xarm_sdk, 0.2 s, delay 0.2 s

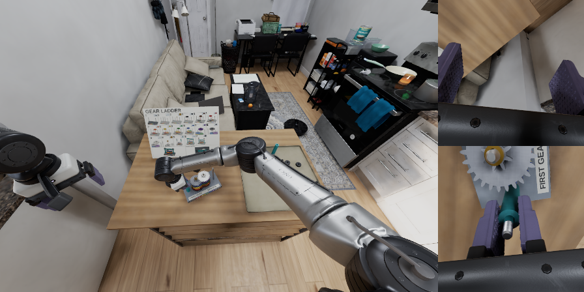R 561 -122 102, -6 -25 -97, -97 24 0, 18. L 585 137 376, 0 0 -100, 0 100 0, 94. Base. Head -40 50. Camera 219 -49 750, 49 -41 -77, -64 -77 0
right.set_servo_cartesian([560.7, -121.9, 102.1, 179.8, -15.1, -103.8])
right.set_gripper_position(165)
left.set_servo_cartesian([585.0, 136.9, 375.6, 180.0, 0.0, -180.0])
left.set_gripper_position(850)
base.move(0.0, 0.0, 0.0)
head.move(-39.9, 50.0)

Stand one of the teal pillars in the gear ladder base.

right.set_servo_cartesian([560.8, -122.0, 102.4, 179.8, -15.0, -103.8])
right.set_gripper_position(256)
